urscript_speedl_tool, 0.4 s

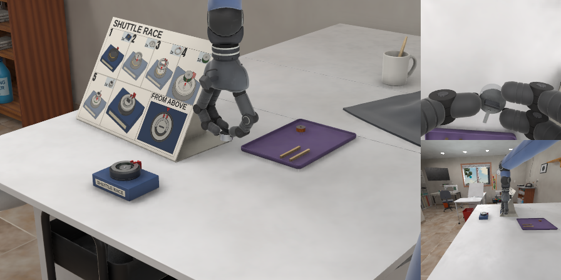R 30 587 1468, 1 100 0, -76 1 66, 18, tips 0 -21 158, 15 19 160, -15 20 160. Base. Camera 685, 0 38 93, 100 1 0

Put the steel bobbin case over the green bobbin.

speedl(in_tool([0.207, 0.114, 0.000, 0.00, 0.01, -0.25]), a=5)
rq_move(249)
set_thumb([0.000, 0.000, 0.000])
set_index([0.000, 0.000, 0.000])
set_middle([0.000, 0.000, 0.000])
set_base([0.000, 0.000, 0.000])
